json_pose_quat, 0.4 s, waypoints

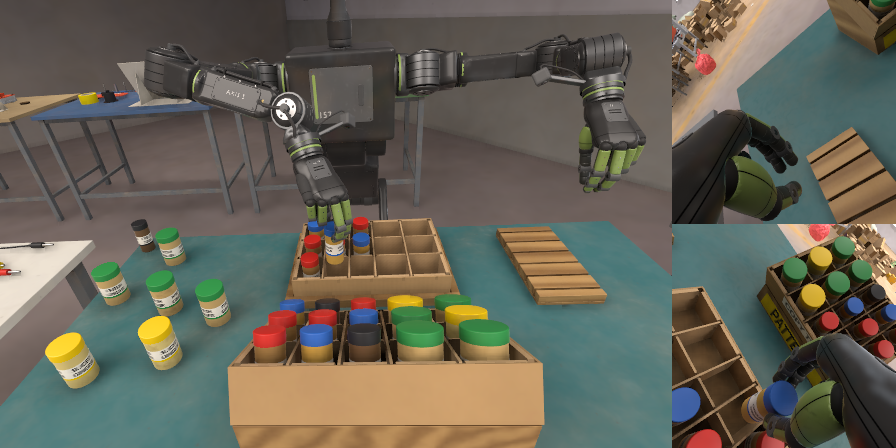R 523 -10 950, -1 -1 -100, 87 50 -1, 30, tips 15 24 124, 23 68 125, 6 68 125, -10 43 56, -22 42 51. L 481 457 1004, 0 -1 -100, -100 0 0, 15, tips 15 -32 124, 24 -62 126, 7 -62 125, -10 -41 66, -21 -39 59. Base. Camera 1116 47 1317, -85 -7 -51, -4 100 -7
{"right": {"position": [0.523, -0.010, 0.950], "rotation": [0.000, -0.501, -0.865, 0.006], "gripper": 0.030, "thumb": [0.015, 0.024, 0.124], "index": [0.023, 0.068, 0.125], "middle": [0.006, 0.068, 0.125], "ring": [-0.010, 0.043, 0.056], "little": [-0.022, 0.042, 0.051]}, "left": {"position": [0.481, 0.457, 1.004], "rotation": [0.004, 0.705, -0.709, 0.001], "gripper": 0.015, "thumb": [0.015, -0.032, 0.124], "index": [0.024, -0.062, 0.126], "middle": [0.007, -0.062, 0.125], "ring": [-0.010, -0.041, 0.066], "little": [-0.021, -0.039, 0.059]}, "base": [0.000, 0.000, 0.000]}

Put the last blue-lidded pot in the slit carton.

{"right": {"position": [0.522, -0.010, 0.944], "rotation": [-0.001, -0.501, -0.866, 0.005], "gripper": 0.015, "thumb": [0.016, 0.035, 0.122], "index": [0.023, 0.063, 0.124], "middle": [0.006, 0.062, 0.124], "ring": [-0.010, 0.044, 0.055], "little": [-0.021, 0.041, 0.052]}, "left": {"middle": [0.007, -0.062, 0.124], "ring": [-0.010, -0.041, 0.065]}}
